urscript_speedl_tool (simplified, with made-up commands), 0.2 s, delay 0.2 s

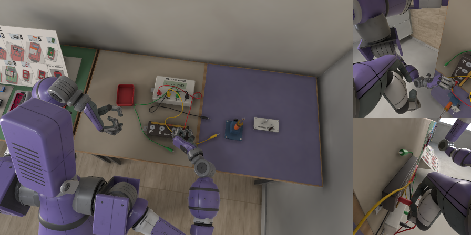R 38 1007 303, 14 33 93, -99 1 14, 0, tips 16 38 106, 19 53 108, 7 44 66, -10 42 58. L -184 809 272, 94 32 14, 0 -38 92, 10, tips 18 -29 107, 18 -65 108, 7 -43 74, -10 -40 66. Base. Camera 1068, 1 94 33, 100 -1 0

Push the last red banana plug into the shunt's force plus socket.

right: speedl(in_tool([-0.028, 0.007, -0.005, 0.00, 0.00, 0.00]), a=5)
right: rq_move(255)
right: set_thumb([-0.004, -0.022, 0.009])
right: set_index([-0.007, 0.028, 0.012])
right: set_middle([0.000, 0.000, 0.000])
right: set_ring([0.000, -0.002, 0.006])
left: speedl(in_tool([0.005, 0.011, -0.027, -0.02, 0.04, -0.10]), a=5)
left: rq_move(227)
left: set_thumb([0.000, 0.000, 0.000])
left: set_index([0.000, 0.000, 0.000])
left: set_middle([0.000, 0.000, 0.000])
left: set_ring([0.000, 0.000, 0.000])
set_base([0.000, 0.000, 0.00])
